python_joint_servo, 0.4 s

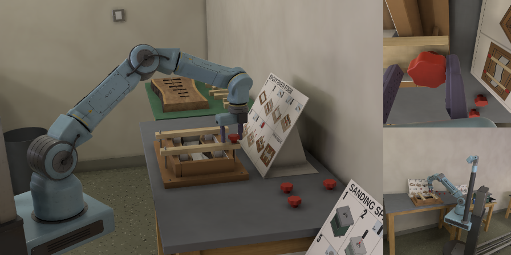R joints -2 52 -35 69 -128 -80 -78, 668 -174 113, -1 0 -100, 92 -40 0, 52. Torso joints 501. Base. Camera -559 -1313 693, 63 71 -31, 74 -67 -5
arm.servo_j([-0.027, 0.910, -0.619, 1.201, -2.230, -1.403, -1.358])
arm.gripper.move(0.052)
torso.move(0.501)
base.move(0.000, 0.000, 0.000)

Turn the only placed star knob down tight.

arm.servo_j([-0.029, 0.910, -0.620, 1.202, -2.231, -1.401, -1.359])
arm.gripper.move(0.012)
